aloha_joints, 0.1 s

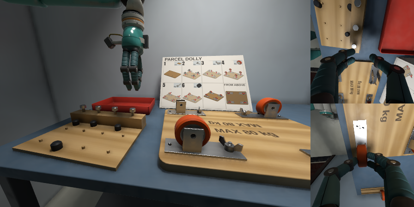R joints 98 103 -62 133 102 -91 57, 373 -330 124, 3 -10 -99, 100 -2 3, 19, tips 0 -18 145, 12 18 147, -12 18 147. L joints 113 57 -70 98 -81 96 68, 509 115 134, 0 1 -100, 100 1 0, 34, tips 0 26 146, 12 -25 147, -12 -25 147. Torso joints 401. Base. Camera 191 12 157, 96 12 -25, 13 -99 0
[1.978, 0.988, -1.218, 1.713, -1.415, 1.672, 1.189, 0.27, 0.000, 0.026, 0.146, 0.012, -0.025, 0.147, -0.012, -0.025, 0.147, 1.715, 1.789, -1.089, 2.318, 1.778, -1.588, 0.995, 0.15, 0.000, -0.018, 0.145, 0.012, 0.018, 0.147, -0.012, 0.018, 0.147, 0.401, 0.000, 0.000, 0.000]

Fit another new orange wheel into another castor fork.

[1.978, 0.988, -1.217, 1.714, -1.415, 1.672, 1.189, 0.27, 0.000, 0.026, 0.146, 0.012, -0.025, 0.147, -0.012, -0.024, 0.147, 1.703, 1.793, -1.093, 2.330, 1.761, -1.568, 1.000, 0.03, 0.000, -0.007, 0.142, 0.012, 0.008, 0.144, -0.012, 0.009, 0.144, 0.401, 0.000, 0.000, 0.000]
